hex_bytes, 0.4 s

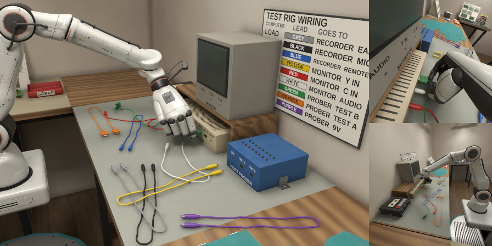R 19 488 994, 32 94 13, 30 3 -95, 0, tips 22 53 155, 28 73 157, 9 63 94, -14 59 84, -31 58 76. Base. Camera 519, 0 40 92, 100 0 0

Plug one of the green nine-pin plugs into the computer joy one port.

86C7E17FD80687F857FFF7FA81C7ED8037DE7E68008008008008008008008008007F98007FD
